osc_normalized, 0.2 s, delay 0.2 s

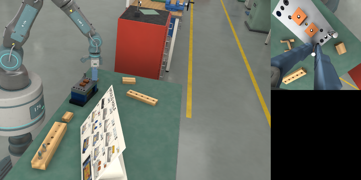R 423 220 110, 1 0 -100, -40 92 0, 12. Base. Camera 906 -1093 924, -14 83 -53, 97 23 11

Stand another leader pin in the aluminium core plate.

[-0.002, 0.005, 0.023, 0.008, 0.006, -0.002, 0.40, 0.000, 0.000, 0.000]
